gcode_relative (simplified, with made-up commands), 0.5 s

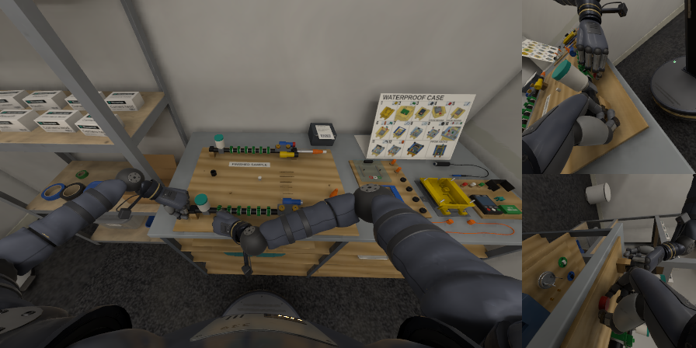R 412 131 23, 71 1 -71, -1 100 0, 11, tips 15 28 124, 16 64 125, 6 44 72, -10 40 64, -21 39 57. L 430 307 16, 0 0 -100, 0 100 0, 0, tips 35 -65 102, 21 -42 64, 6 -40 63, -10 -37 59, -22 -37 55. Base. Head 2 50. Camera 127 3 631, 64 2 -77, 3 -100 0

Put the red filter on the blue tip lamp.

T1 G91 G1 X-17.8 Y-4.9 Z25.0 A0.5 B1.5 C-2.0 S0.0
T1 M100 (thumb) -0.4 2.0 0.1
T1 M100 (middle) 0.1 0.3 -4.3
T1 M100 (ring) 0.1 0.0 -4.4
T1 M100 (little) -0.4 0.8 -3.1
